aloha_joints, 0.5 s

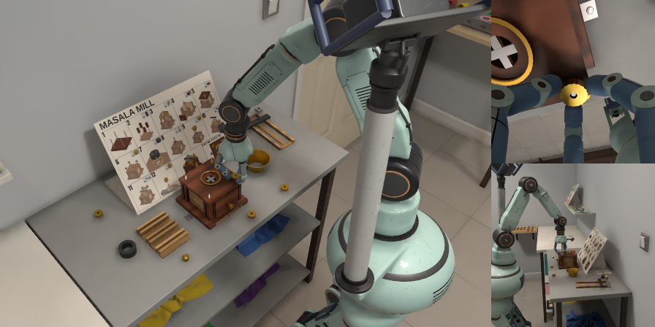R joints -24 18 121 -4 35 164, 368 165 119, 0 0 -100, -73 -68 0, 24, tips 0 -20 147, 18 12 146, -15 9 147. Torso joints 305. Base. Camera -310 814 1049, 51 -52 -68, -70 -71 2
[-0.416, 0.322, 2.111, -0.071, 0.616, 2.869, 0.17, 0.000, -0.020, 0.147, 0.018, 0.012, 0.146, -0.015, 0.009, 0.147, 0.305, 0.000, 0.000, 0.000]

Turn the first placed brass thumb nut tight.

[-0.417, 0.320, 2.116, -0.086, 0.614, 1.986, 0.22, 0.000, -0.023, 0.146, 0.021, 0.012, 0.146, -0.021, 0.012, 0.147, 0.305, 0.000, 0.000, 0.000]
